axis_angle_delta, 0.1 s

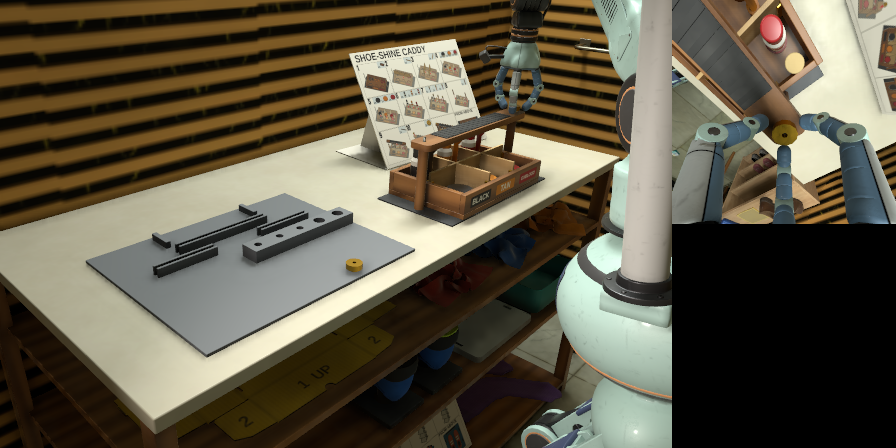R 440 -411 168, 0 0 -100, 40 -92 0, 41, tips 0 -29 146, 25 14 147, -24 14 146. Base. Camera -284 920 527, 64 -64 -43, -70 -71 2

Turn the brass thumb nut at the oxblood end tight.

position: 0.1 -0.1 0.0; rotation: 0.01 0.02 1.00 27.5; gripper: 4.1; thumb: 0.0 0.1 0.0; index: -0.1 0.0 0.0; middle: 0.1 0.0 0.0
base: 0.0 0.0 0.0
